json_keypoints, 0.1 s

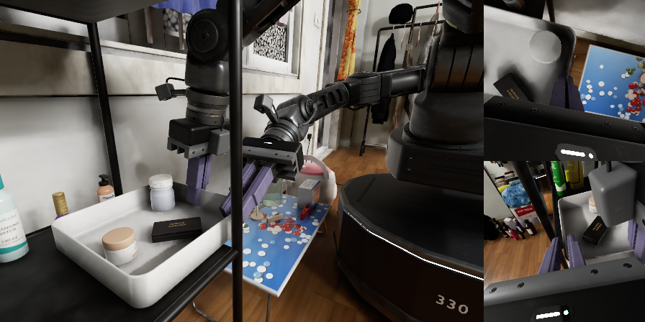R 297 587 388, -8 88 -47, 100 10 0, 14. L 412 563 371, 22 2 -97, 10 -100 0, 2. Camera 95 827 553, 59 -76 -28, -79 -62 0
{"right": {"points": [307.3, 481.3, 444.3, 280.0, 585.4, 388.5, 314.2, 588.7, 388.5]}, "left": {"points": [384.7, 560.6, 488.3, 412.6, 552.2, 371.4, 410.5, 574.3, 371.4]}}

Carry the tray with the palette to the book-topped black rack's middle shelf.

{"right": {"points": [308.2, 467.3, 453.6, 281.2, 571.3, 397.5, 315.5, 574.4, 397.2]}, "left": {"points": [385.2, 560.9, 488.1, 413.7, 545.6, 371.1, 410.2, 581.6, 371.1]}}
